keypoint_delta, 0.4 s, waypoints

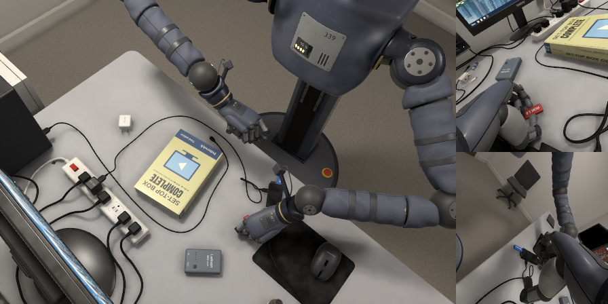R 119 915 539, 15 95 -27, 88 -25 -40, 32, tips 16 15 108, 16 79 109, 6 43 74, -10 40 66, -22 40 59. L 132 1032 333, -15 97 20, 85 2 52, 5, tips 18 -32 106, 18 -60 108, 7 -43 72, -10 -40 64, -21 -39 57. Base. Camera 1028, 6 88 48, 100 -7 0

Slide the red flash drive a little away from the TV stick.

R500500500496502503504499499t500500500i500500500m500500500r500500499l501500499 L498491501487501494499501494t500493497i501508496m500500495r500500495l501500497 B500500500
